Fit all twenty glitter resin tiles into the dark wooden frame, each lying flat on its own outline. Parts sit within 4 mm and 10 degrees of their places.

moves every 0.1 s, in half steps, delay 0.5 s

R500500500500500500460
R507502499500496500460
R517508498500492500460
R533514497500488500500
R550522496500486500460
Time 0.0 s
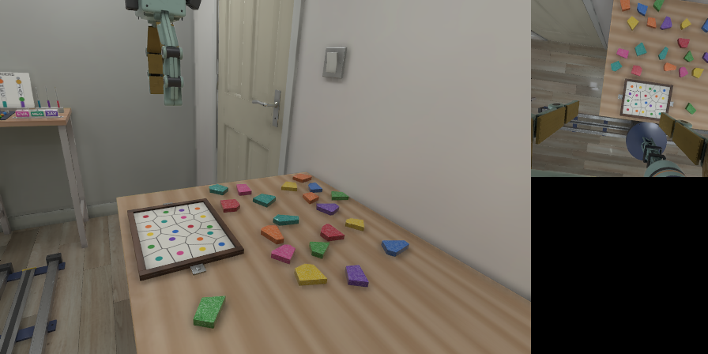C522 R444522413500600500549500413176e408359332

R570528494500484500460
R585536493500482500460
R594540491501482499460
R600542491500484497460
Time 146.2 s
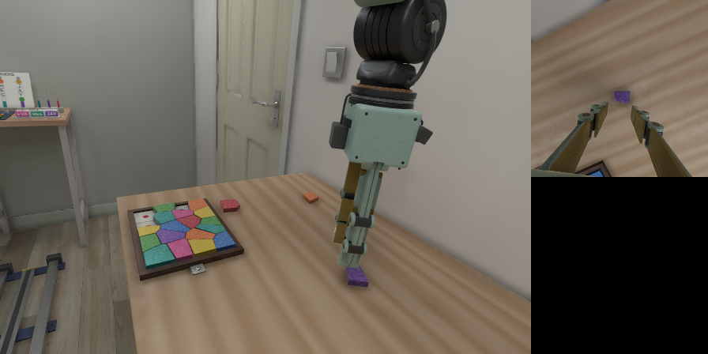C522 R545572356498600500492500400057e482396319

hold
hold
R500510500
R500520500
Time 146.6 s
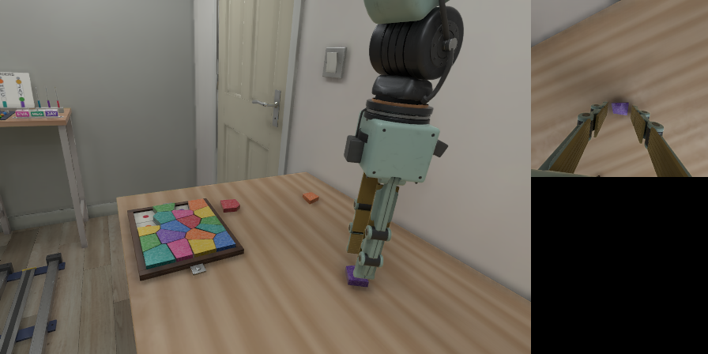C522 R549575356499600500492500400057e485399319

R500524500
R500518500
R500514500
R500510500
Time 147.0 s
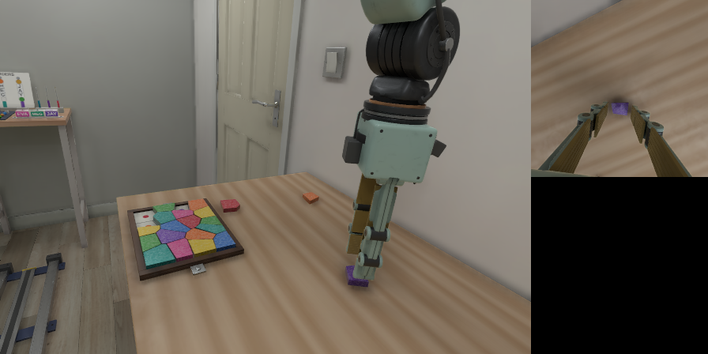C522 R549576356500600500492500400057e485399319

hold
R500500500
R500500500500500500486
hold
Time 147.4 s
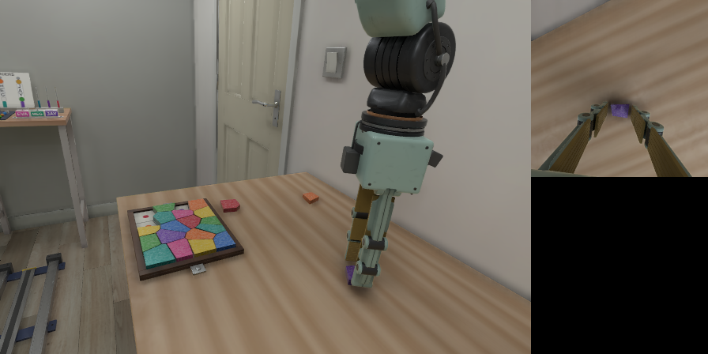C522 R549580356500600500492500400057e486401320

hold
hold
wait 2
R500496500
R500486500
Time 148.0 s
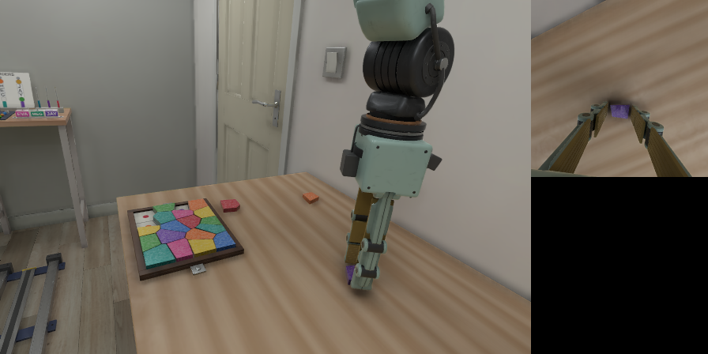C522 R549581356500600500492500400057e487402320

R494472503500498500500
R485458508500496500500
R472452514500496500500
R458456522499494501500
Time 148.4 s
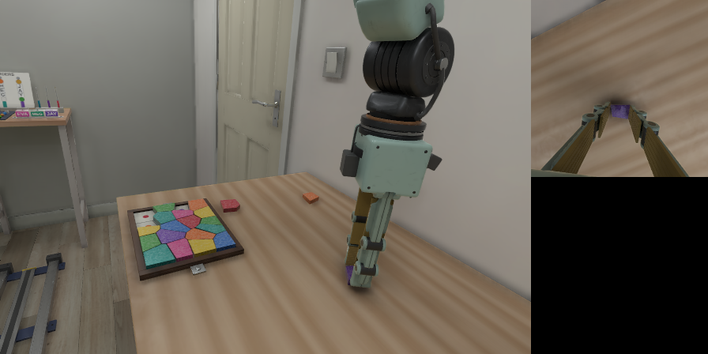C522 R549580356500600500492500400045e487402320

R440468532499494501500
R427478541499494501500
R417486542499494501500
R413494546500492503500
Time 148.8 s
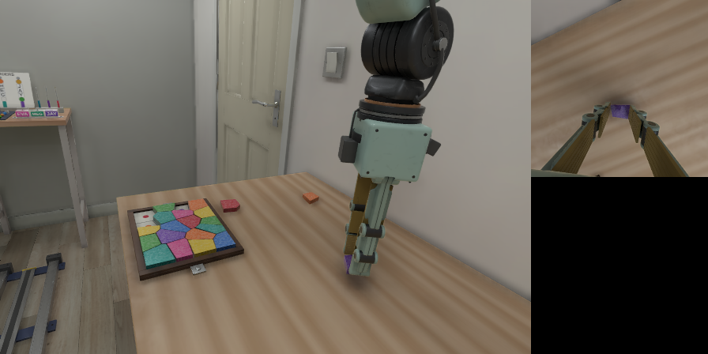C522 R547574357500600501494501400045e484398319

R410500546500492503500
R411500548501494501500
R408500548501494501500
R411500548500492503500
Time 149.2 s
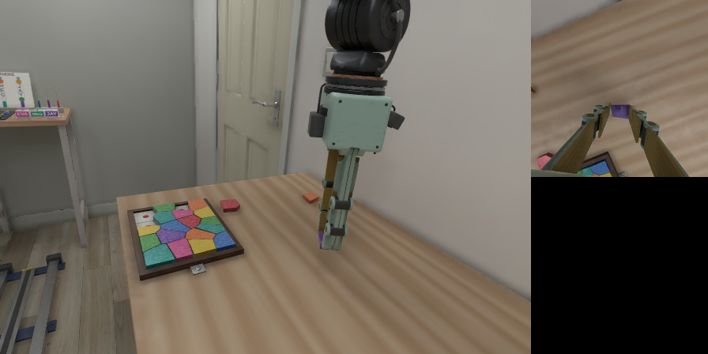C522 R533567364501600500498500400045e474390322

R411500548501492504500
R411500548501494504500
R410500546500494503500
R410500546500494503500
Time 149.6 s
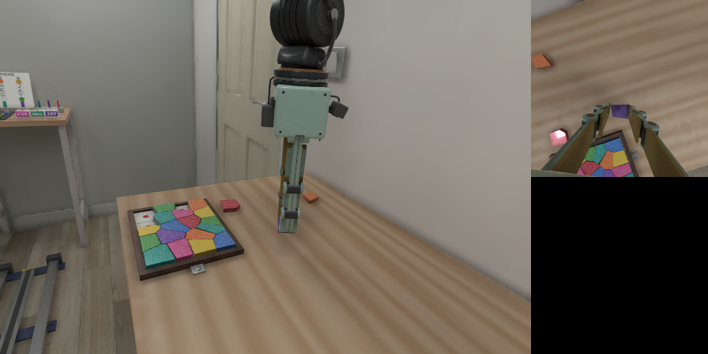C522 R514567374502600500503500400045e463385330

R411500548501494504500
R411500548501492504500
R414504548503492503500
R414506545503494503500
